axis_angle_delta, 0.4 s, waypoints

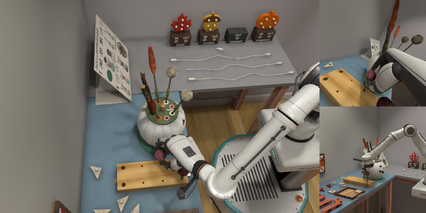R 690 118 142, 40 -32 -86, 27 -86 44, 27, tips 21 33 177, 22 99 178, 9 62 105, -14 57 94, -30 55 85. Base. Camera 763 539 1057, -8 -58 -81, -100 9 3

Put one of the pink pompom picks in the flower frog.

position: 0.0 0.0 -0.1; gripper: 1.5; thumb: 0.0 0.8 0.0; index: -0.1 -1.0 0.0; middle: 0.0 0.0 0.0; ring: 0.0 0.0 0.0; little: 0.0 0.0 0.0
base: 0.0 0.0 0.0
